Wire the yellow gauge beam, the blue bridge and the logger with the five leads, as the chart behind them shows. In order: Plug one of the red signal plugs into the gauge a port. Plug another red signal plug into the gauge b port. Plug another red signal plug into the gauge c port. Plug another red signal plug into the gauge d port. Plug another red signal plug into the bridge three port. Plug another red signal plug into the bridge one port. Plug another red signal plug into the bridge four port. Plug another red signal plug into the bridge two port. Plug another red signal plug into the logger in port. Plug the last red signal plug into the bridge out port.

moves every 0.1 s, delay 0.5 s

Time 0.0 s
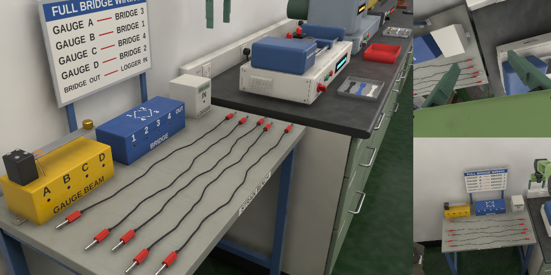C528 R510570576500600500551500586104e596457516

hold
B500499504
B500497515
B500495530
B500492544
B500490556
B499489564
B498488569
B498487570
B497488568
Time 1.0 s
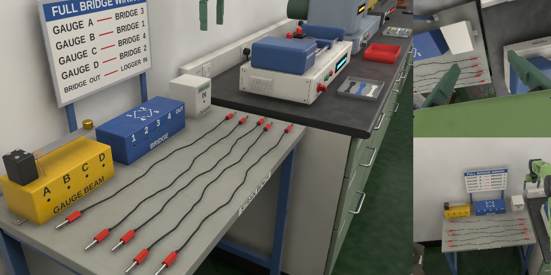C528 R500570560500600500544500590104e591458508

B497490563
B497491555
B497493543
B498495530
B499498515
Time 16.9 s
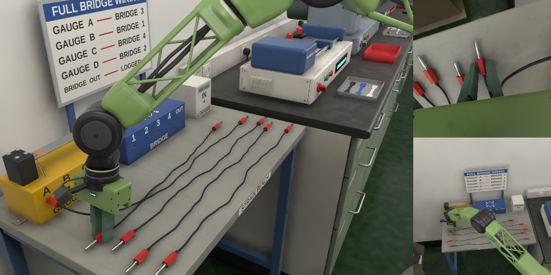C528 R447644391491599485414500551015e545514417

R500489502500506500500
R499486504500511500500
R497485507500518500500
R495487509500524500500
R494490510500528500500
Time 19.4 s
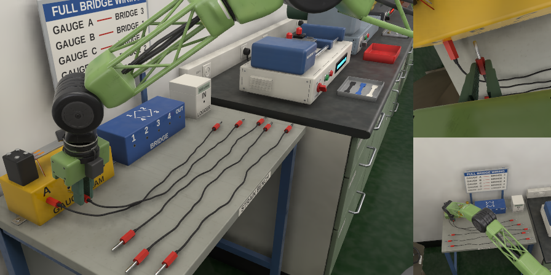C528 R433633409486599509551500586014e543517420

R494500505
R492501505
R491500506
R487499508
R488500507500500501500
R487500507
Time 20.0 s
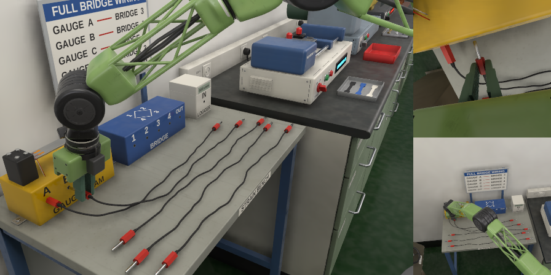C528 R433633413486599509551500586014e543517422

R487500507
R485500508
hold
hold
R497500501
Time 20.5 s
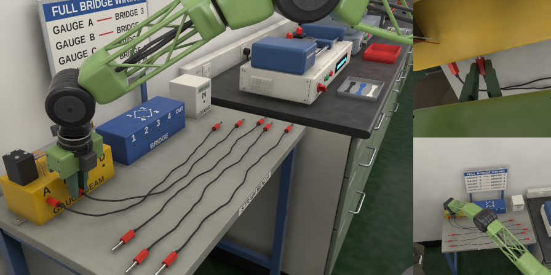C528 R428633415486599508551500586014e541524424

R500500499
R501500499
hold
hold
R500500500500500500500
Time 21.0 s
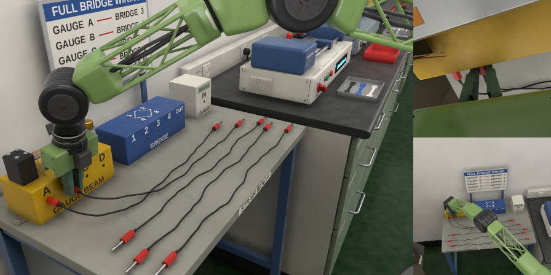C528 R426633417487599508551500586014e540526425

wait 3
R500500500500500500510
hold
R501500500
hold
R500499500
R500498499
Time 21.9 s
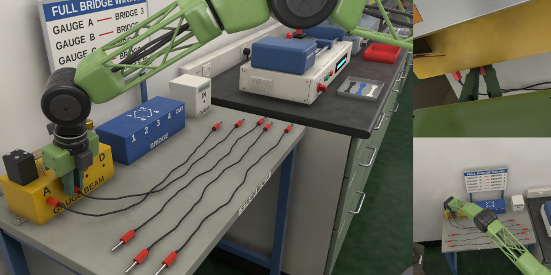C528 R426633417485599508551500586014e540525425

R502495499
R504490498500498500500
R508487495500492500500
R515487491500483500500
R522488487500476500500
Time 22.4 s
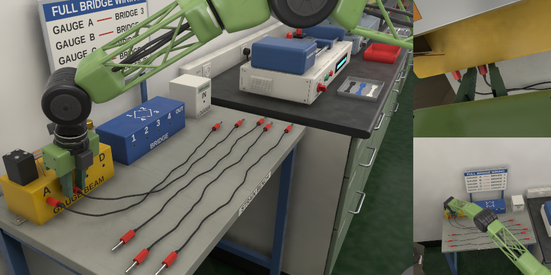C528 R426633417485599508551500586025e540524425

R526491485500471500500
R528494484500468500500
R528496485500468500500
R528498485500468500500
R529501485500468500500
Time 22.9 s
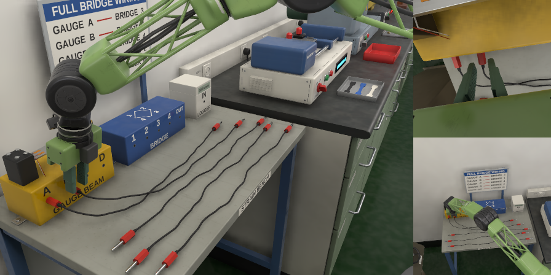C528 R431627414484599505534500594025e545511424

R529502485500467499500
R529502484500467499500
R527503484500468500500
R523506484500471500500
R516510484500475500500
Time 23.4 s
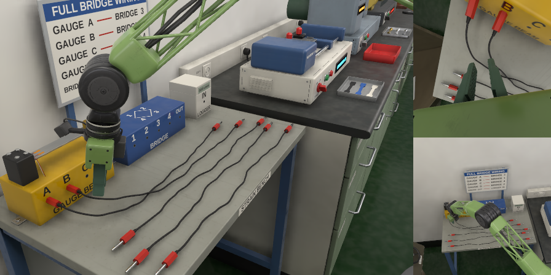C528 R446625405483598495474500597025e552496422

R506515485500481499500
R499516488500487499500
R497512492500493500500
R499506496
hold
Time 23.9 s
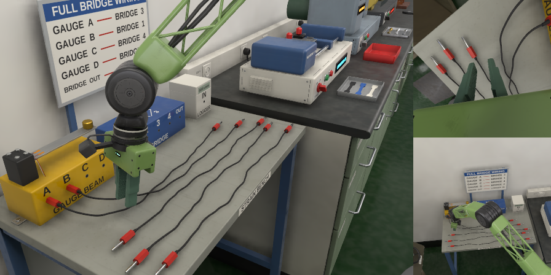C528 R461627397488598487425500566025e555491420

R499501500500500500500
hold
hold
R499505499
R499512498
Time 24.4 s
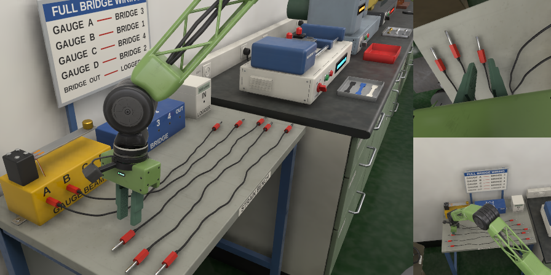C528 R461633392491598485415500552025e553496417

R498517497
R498517497
R499515497
R499513498
R499508499
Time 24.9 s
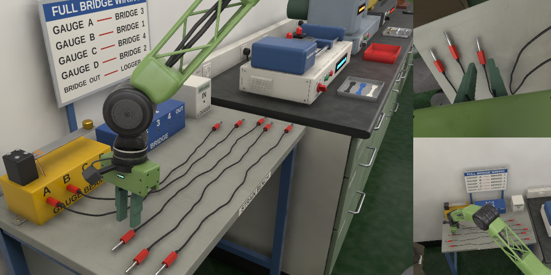C528 R461636391491598485415500552025e552498417

R500505499
hold
hold
R500501500
hold
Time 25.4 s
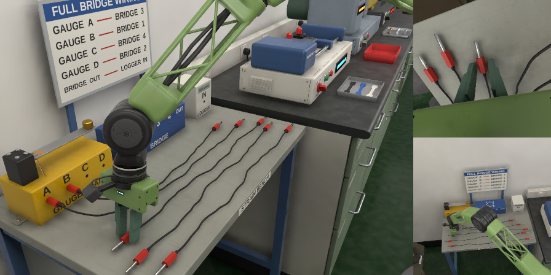C528 R460643390491598485415500552025e550503416

R500501500500500500482
hold
hold
hold
hold
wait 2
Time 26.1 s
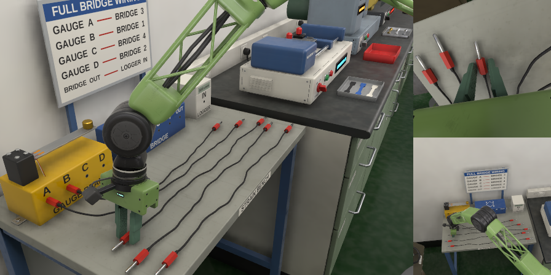C528 R460644390491598485415500552017e550503416

R500498500
R500495501500502500500
R500490503500507500500
R499486506500512500500
R495485511500518500500
R491487516500524500500
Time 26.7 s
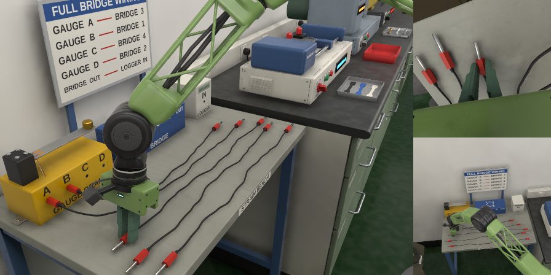C528 R460644390491598485415500552014e550503416

R489491520500528500500
R488492521500530500500
R488492522500530500500
R489492522500531500500
R489492521500531500500
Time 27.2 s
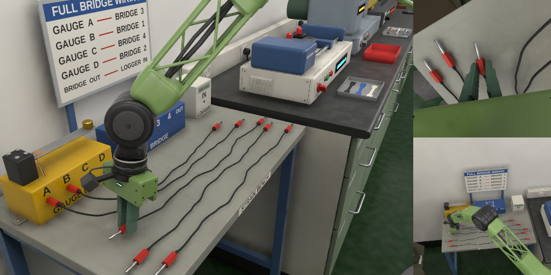C528 R459637394488598488429500570014e552498418

R488492521501531500500
R488492522501531500500
R488493522500530500500
R488496520500528500500
R487501518500524500500
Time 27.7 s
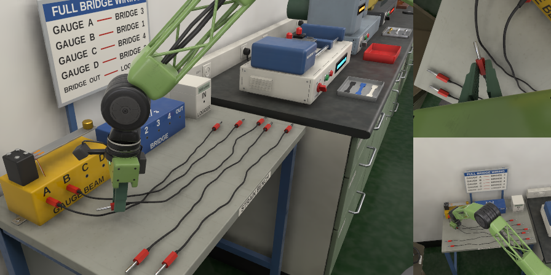C528 R452633405483598496479501598014e551498422

R486506514500519500500
R487508510500513500500
R491508506501507501500
R495505503501504501500
R498501501
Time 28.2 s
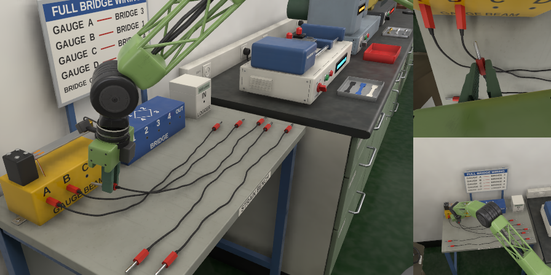C528 R445630417484599506534500594014e549502426

hold
R500500500
hold
hold
R500500504499500500500
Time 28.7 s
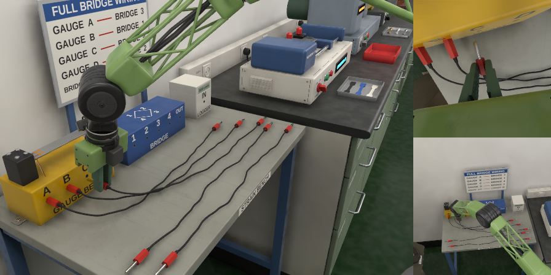C528 R440633421485598509551500586014e546508427

R500500509
R499500509
R497500506
R495500504
R493500505
R490500506
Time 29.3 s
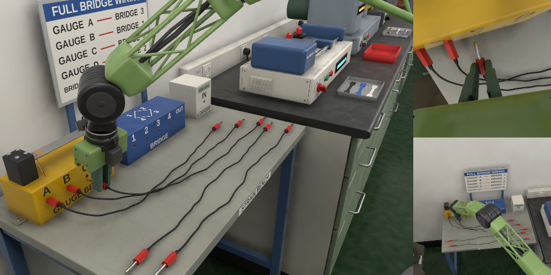C528 R440633422485598509551500586014e546507428

R489500507
R489500507
R487500507500500500500
R487500507
R487501507
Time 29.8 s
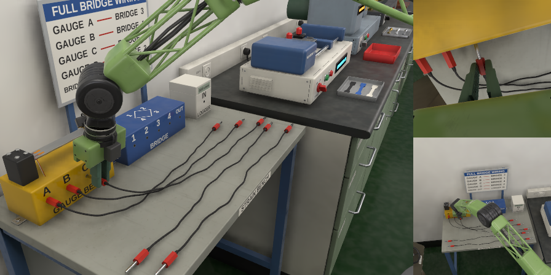C528 R437633426485598508551500586014e545510430

R491500505
R493500504
R496500501
R499500499
R500500500
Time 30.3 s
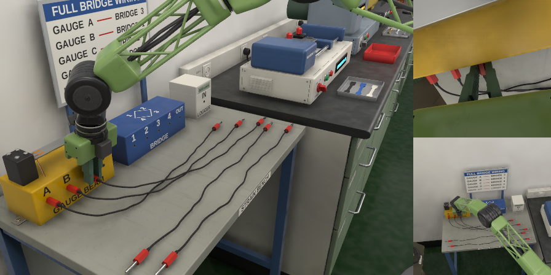C528 R433633428486599508551500586015e542516432

hold
R500500501
hold
R500500500500500500510
hold
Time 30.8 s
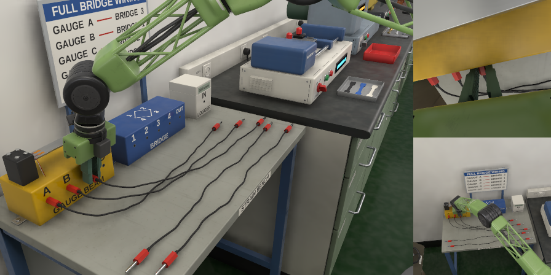C528 R433633428486599508551500586014e543515432

hold
hold
R500499500
R500498500
R501496500
R504491497500498500500
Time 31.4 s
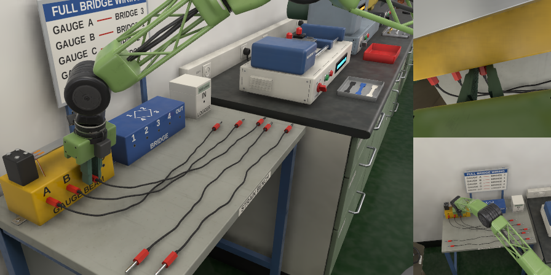C528 R433633428486599508551500586025e543515432

R507487493500493500500
R515485484500485500500
R522487476500477500500
R528489470500471500500
R529494467500467500500
